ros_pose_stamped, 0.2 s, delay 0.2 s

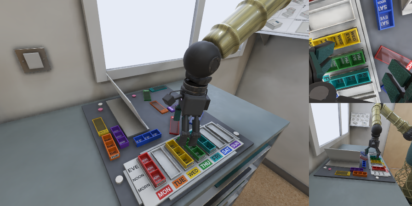R 593 -119 69, 3 3 -100, 65 -76 0, 102. Base. Camera 447 228 398, 52 -67 -53, -77 -64 4
pose: {position: {x: 0.5935, y: -0.1194, z: 0.0690}, orientation: {x: -0.939, y: -0.344, z: -0.020, w: 0.006}}
gripper: {position: 0.1024}
base: {forward: 0.0000, left: 0.0000, turn_left: 0.000}

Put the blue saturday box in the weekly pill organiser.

pose: {position: {x: 0.6503, y: -0.0795, z: 0.0687}, orientation: {x: -0.997, y: -0.043, z: -0.066, w: 0.003}}
